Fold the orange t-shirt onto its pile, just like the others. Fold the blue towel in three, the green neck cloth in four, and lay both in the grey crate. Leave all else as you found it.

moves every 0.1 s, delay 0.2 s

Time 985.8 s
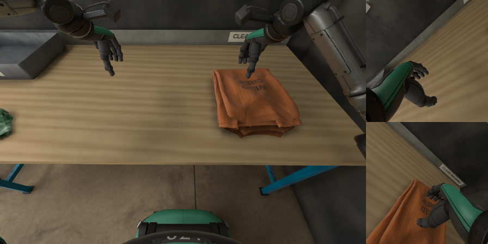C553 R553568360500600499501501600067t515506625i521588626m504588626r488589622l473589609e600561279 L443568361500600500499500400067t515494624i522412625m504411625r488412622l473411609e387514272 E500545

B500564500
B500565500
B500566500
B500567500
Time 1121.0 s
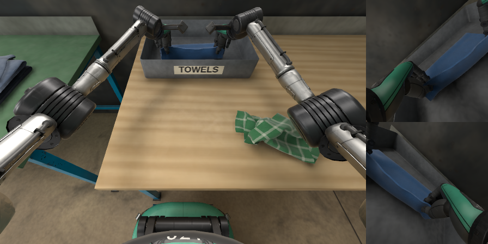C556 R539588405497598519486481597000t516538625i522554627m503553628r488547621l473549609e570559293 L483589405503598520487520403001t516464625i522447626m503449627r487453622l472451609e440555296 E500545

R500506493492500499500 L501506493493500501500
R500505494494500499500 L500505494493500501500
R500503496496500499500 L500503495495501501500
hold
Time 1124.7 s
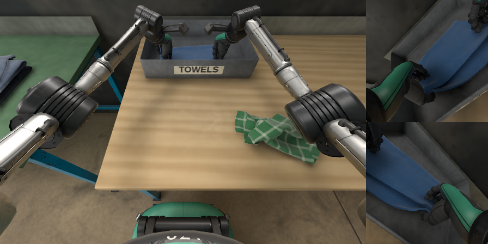C556 R539594397500600499487500599032t516530622i521575625m504579625r487577621l473579609e569558294 L483595396500600500486500401046t515484624i521423626m504423625r488422622l473420609e440555296 E500545

R500499499t499496501m500498500l500496500
Rt500497501i500501500r500497500
R500500498l500498500
Rt500498501
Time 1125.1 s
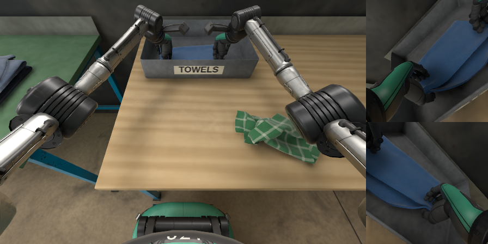C556 R539594396500600500487500599028t515531623i521572625m504576625r487572621l473573609e569558293 L483595395500600500486500401046t515484624i521423626m504423625r488422622l473420609e440556296 E500545

Rt500498501 L500499499
R500499499i500501500
Rt500499500
Rm500500501l500499500
Rt500499500
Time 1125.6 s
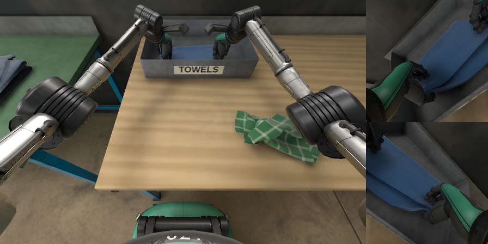C556 R539594396500600500487500599032t515528624i521573625m504576625r487570621l473572609e570559293 L483595395500600500486500401046t515484624i521423626m504423625r488422622l473420609e440556296 E500545

hold
R500498500 L500498500
R500494500 L500495500
R500491500 L500491500
R500489499 L500489500500501501500
R500488499t500490500i500503500m500501499r500507500l500508500 L500488500
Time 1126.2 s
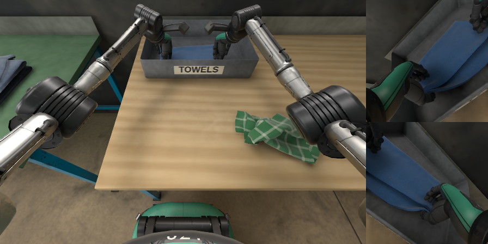C556 R539593396500600499487501599033t515527624i521574625m504576626r487570621l472571609e570558293 L483594395500600500486500401046t515484624i521423626m504423625r488422622l473420609e440555296 E500545

R500487500501500500500t500489500r500508500 L500487499
R500487500t500492500i500503500m500502500 L500487500
R500487500 L500488500e498492502
R500488500 L500489500
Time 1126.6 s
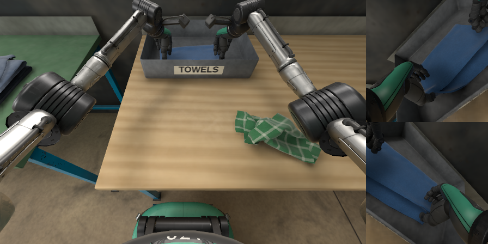C556 R539588396500600500487500599042t515519624i521576625m504576625r487576622l472578610e570557294 L483589395499600500485500401046t515484624i521423626m504423625r488422622l473420609e440553297 E500545

R500490500 L500490500
R499493500 L500494499
hold
hold
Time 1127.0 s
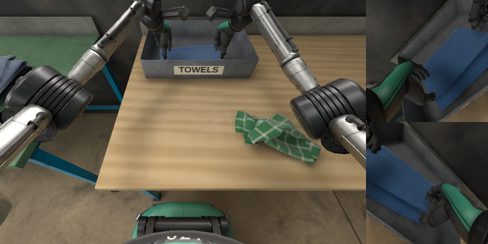C556 R539583396500600500487500599046t515517624i521577625m504578625r487578621l472579610e570555294 L483585395499600500485500401046t515484624i521423626m504423625r488422622l473420609e440551298 E500545

hold
R500503501t500504500i500496500m500496500r500496500l500497500 L500502499t500499500i500501500r500504500l500504500
R500506502t501510499m500498500 L500505499t500490499i500506499m500503500
R500508503499500499500t500502500i500499500r500498500l500499500 L500508498499500499500t500498500i500503500m500502500r500502500l500501500
